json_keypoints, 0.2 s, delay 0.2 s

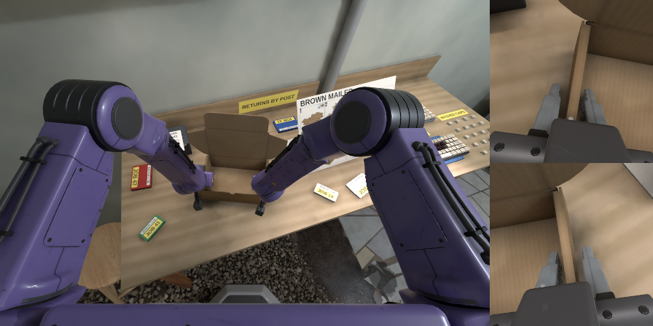R 524 -78 799, 53 -7 -84, -10 -99 2, 30. L 546 151 797, 54 -4 -84, -10 -99 -2, 30. Base. Head 0 55. Camera 121 0 1498, 57 0 -82, 0 -100 0
{"right": {"points": [460.1, -70.0, 900.2, 526.4, -53.4, 798.4, 521.4, -103.1, 799.3]}, "left": {"points": [481.2, 156.0, 897.8, 543.5, 126.3, 796.6, 548.6, 175.8, 797.4]}, "base": [0.0, 0.0, 0.000], "head": [0.001, 0.959]}

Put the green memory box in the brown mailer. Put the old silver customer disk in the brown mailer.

{"right": {"points": [462.6, -70.2, 909.1, 526.3, -53.4, 805.7, 521.0, -103.1, 806.5]}, "left": {"points": [484.2, 156.3, 907.6, 543.7, 126.3, 804.8, 549.0, 175.8, 805.4]}}
